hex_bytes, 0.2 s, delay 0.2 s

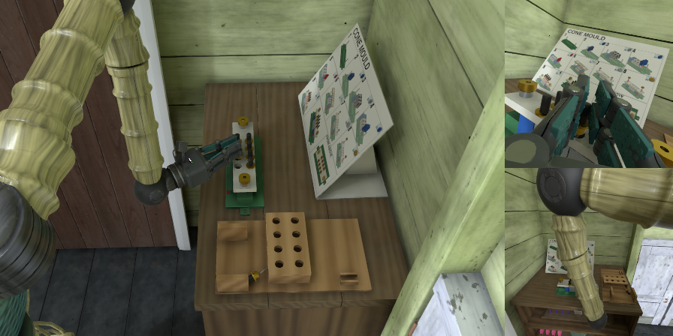R -48 914 899, 86 -11 50, 50 1 -86, 11. Base. Camera 1852, 0 74 67, 100 0 0

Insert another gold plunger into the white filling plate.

8127F87DF800800800FBC800800800
